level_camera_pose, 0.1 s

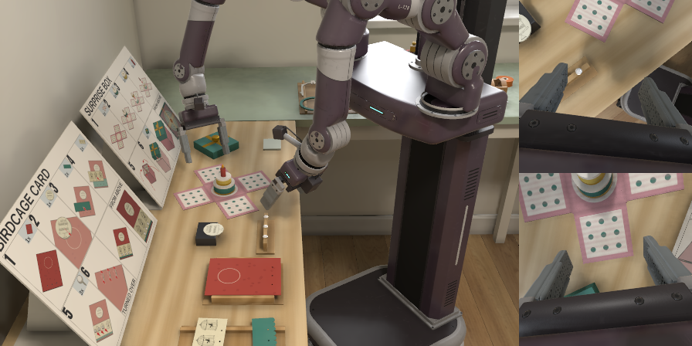R -159 745 1321, 18 90 -40, -91 0 -41, 94. L 34 712 1073, -38 85 37, 75 5 66, 94. Base. Camera 1592, -2 52 85, 100 3 0
R460686580518590460409500459094 L508678518462585537575505566094 B500500500

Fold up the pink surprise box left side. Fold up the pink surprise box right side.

L496682524471587540584503554094
